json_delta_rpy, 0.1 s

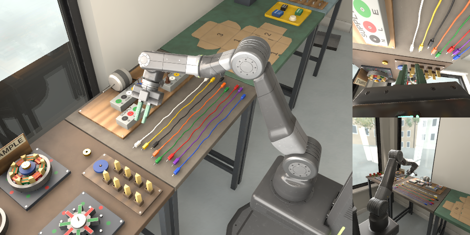R 622 219 934, -5 60 -80, -97 -23 -11, 19. Base. Camera -49 845 1839, 44 -55 -71, -80 -60 -3

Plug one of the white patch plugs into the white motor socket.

{"arm": {"position": {"x": 0.4, "y": 0.4, "z": -14.7}, "rotation": {"roll": 1.1, "pitch": 1.5, "yaw": -1.7}}}
